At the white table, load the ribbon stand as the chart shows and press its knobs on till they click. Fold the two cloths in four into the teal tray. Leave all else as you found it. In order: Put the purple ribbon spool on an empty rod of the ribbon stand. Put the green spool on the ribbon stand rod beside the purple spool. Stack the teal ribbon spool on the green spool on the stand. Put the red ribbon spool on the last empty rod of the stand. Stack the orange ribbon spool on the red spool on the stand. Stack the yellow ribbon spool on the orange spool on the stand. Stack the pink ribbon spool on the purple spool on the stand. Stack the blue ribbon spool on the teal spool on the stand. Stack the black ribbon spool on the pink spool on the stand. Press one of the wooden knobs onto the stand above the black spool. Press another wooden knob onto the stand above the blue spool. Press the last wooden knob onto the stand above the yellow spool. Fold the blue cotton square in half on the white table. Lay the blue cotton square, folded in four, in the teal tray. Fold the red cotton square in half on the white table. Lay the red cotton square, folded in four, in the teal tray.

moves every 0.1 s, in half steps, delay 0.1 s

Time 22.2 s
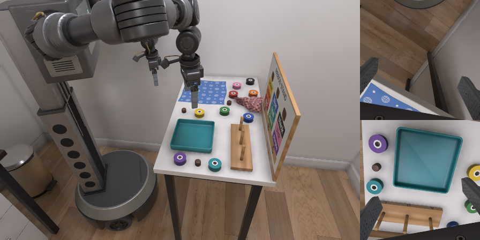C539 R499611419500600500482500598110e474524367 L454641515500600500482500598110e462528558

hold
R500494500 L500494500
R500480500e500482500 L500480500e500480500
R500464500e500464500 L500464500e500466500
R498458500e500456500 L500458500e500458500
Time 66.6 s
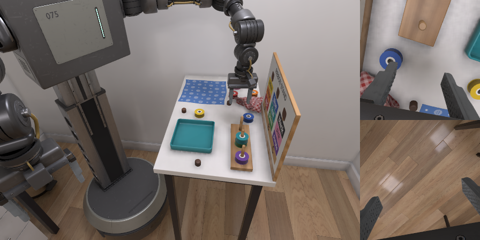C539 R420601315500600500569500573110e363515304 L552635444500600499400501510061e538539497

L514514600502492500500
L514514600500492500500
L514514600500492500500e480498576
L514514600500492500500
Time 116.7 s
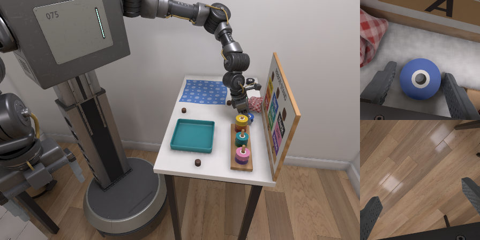C539 R420601315500600500569500573110e363515304 L569664449541591492480500402064e533565507

L500500500500500500500
L500498500500502500494
hold
L500500500500500500494
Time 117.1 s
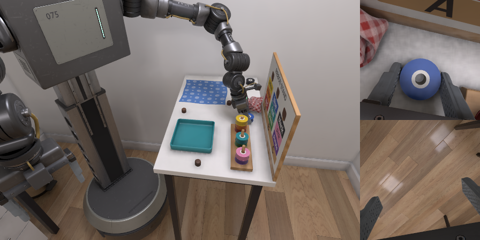C539 R420601315500600500569500573110e363515304 L569664449541591492480500402052e533565507

hold
L500500500500500500494
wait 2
L500486500
L500470500
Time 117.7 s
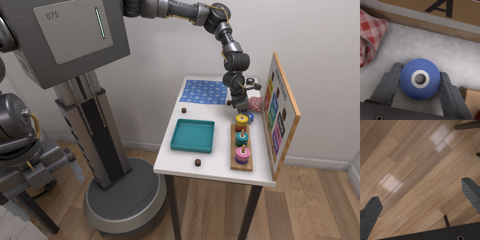C539 R420601315500600500569500573110e363515304 L569664449541591492480500402049e533565507

L498452500
L494438497
L481424492
L468416484
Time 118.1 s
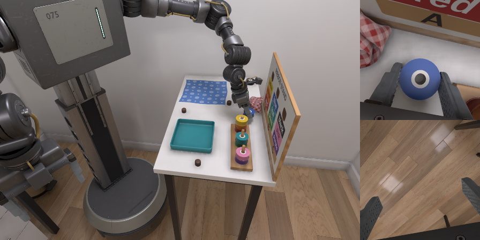C539 R420601315500600500569500573110e363515304 L568655449541591491480500402049e534560509

L459416471e511462479
L457426458e513468461
L460450435e514480433
L465474413e514484405
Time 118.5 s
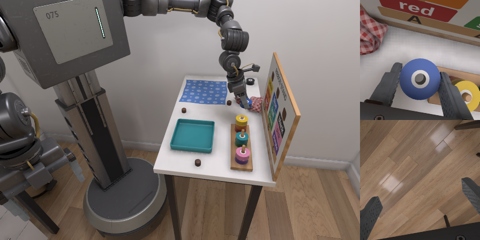C539 R420601315500600500569500573110e363515304 L561638444541591491480499402049e536553507

L468488401502502500500e510482388
L472492402502504500500e505472392
L474494402e497476393
L477496406498502500500e491472398
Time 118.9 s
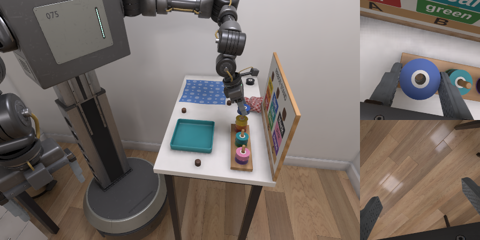C539 R420602315500600500569500573110e363515304 L554634424541591491479500402049e538549485

L482506419e485488411
L488512438500502500500e486502436
L492524465
L498528486
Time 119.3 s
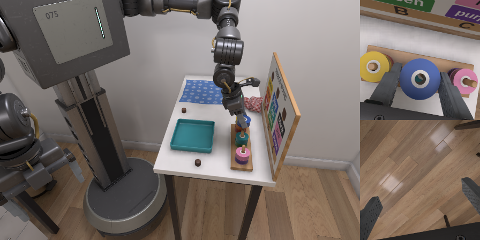C539 R420601315500600500569500573110e363515304 L550635407541591491478500402049e535546467

L498520498
hold
hold
hold
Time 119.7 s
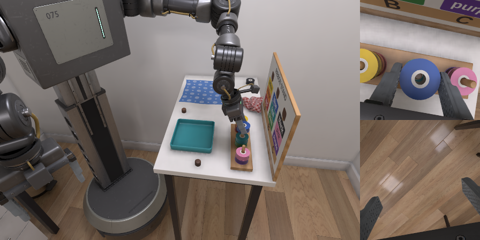C539 R420601315500600500569500573110e363515304 L549639405541591490478500403049e534549465

hold
L502504502
L504506502500502500500
L504510502
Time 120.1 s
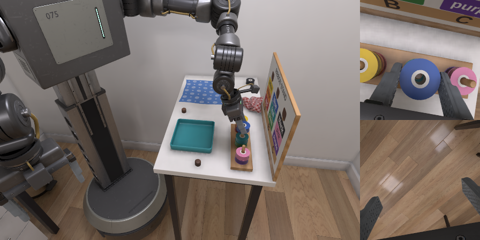C539 R420601315500600500569500573110e363515304 L549639405541591490478500403049e534549465

L502510500
L500510500
L498510500
L500510500
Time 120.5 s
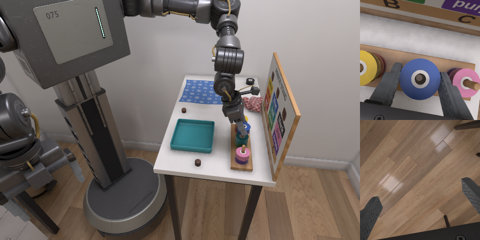C539 R420601315500600500569500573110e363515304 L550641406541591490477500403049e534550465

L500510500
L500510500
L500510500
L500510500
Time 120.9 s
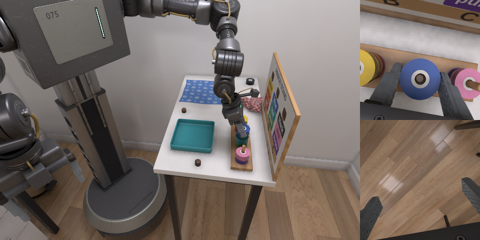C539 R420601315500600500569500573110e363515304 L550643406541591490477500403049e534551465

L500510500
L500510502
L500510502
L500510500
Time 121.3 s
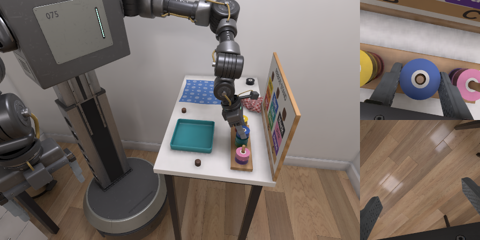C539 R420601315500600500569500573110e363515304 L550645406541591490477500403049e533553465

L500510500
L500510500
L498510500
hold
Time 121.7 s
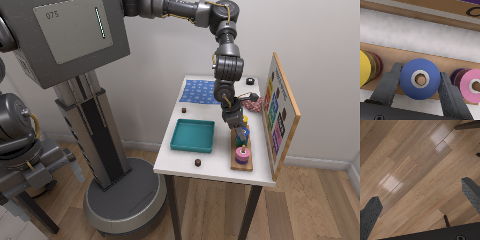C539 R420601315500600500569500573110e363515304 L550648406541591490477500403049e533554465

L500500500
hold
hold
hold
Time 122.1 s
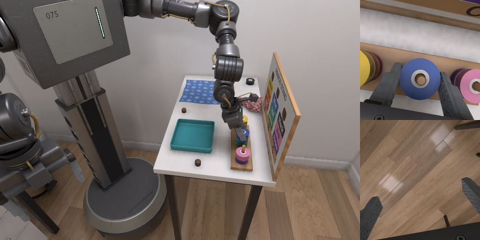C539 R420601315500600500569500573110e363515304 L550648406541591490477500403049e533554464

hold
hold
L500500500500500500513
hold
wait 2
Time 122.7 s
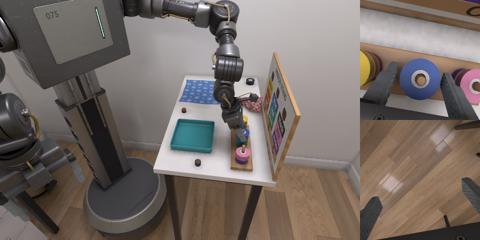C539 R420601315500600500569500573110e363515304 L550648406541591490477500403062e533554464

hold
hold
L500486500
L500470500
L500452500
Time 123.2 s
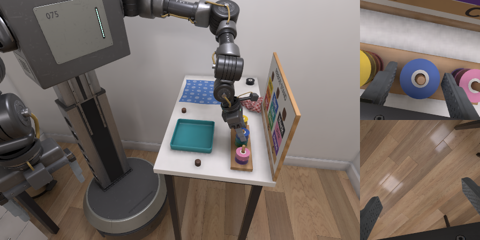C539 R420601315500600500569500573110e363515304 L550646406541591490477500403062e533554465

L499442506500498500503
L504446533500496500500
L512462564500492500500
L517484587500490500500
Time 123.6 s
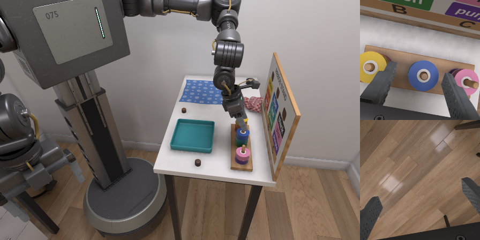C539 R420602315500600500569500573110e363515304 L551635410541591491479500402065e535548468

L520500599500488500500
L519508603500488500500
L518508599500488500500e504492583
L516506597502486500500e500496579
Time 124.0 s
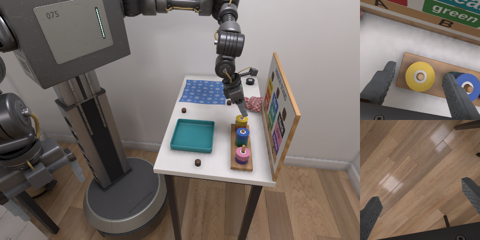C539 R420601315500600500569500573110e363515304 L555635430542591494487500401065e538546486

L518506597502484500500e498500582
L522512597500480500500e492502578
L529516594500472498500
L531520595500466498500
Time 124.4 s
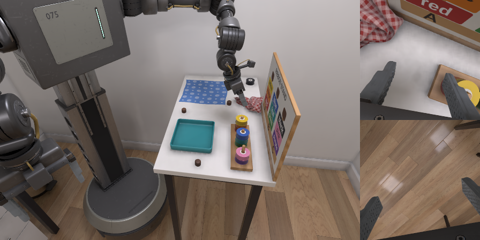C539 R420601315500600500569500573110e363515304 L559637451543590500500500400065e537546502

L531518591500466498500
L529518588500466498500
L529518588502464498500
L530518586502464498500
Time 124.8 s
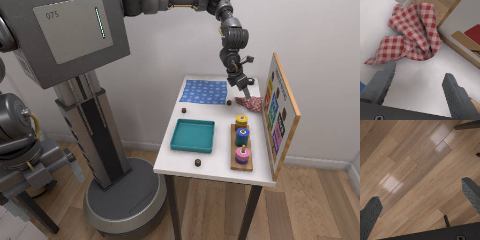C539 R420601315500600500569500573110e363515304 L566641470542590511526500403065e535547514

L529518588500464498500
L531518589500468498500e489496537
L535516593500474498500
L537514593500478498500
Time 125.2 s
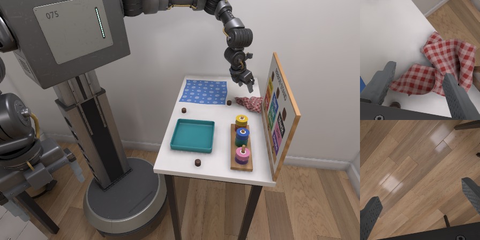C539 R420601315500600500569500573110e363515304 L573645489539589522549500413065e533548521

L537514593500482500500
L539512592500482500500
L539512592500482500500
L537512591500486500500
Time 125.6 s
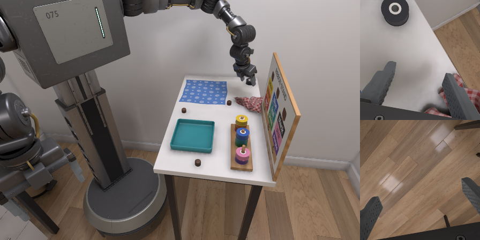C539 R420601315500600500569500573110e363515304 L581648509536589527561500420065e529548530

L537512589500490500500
L539512590
L540516586
L528530564
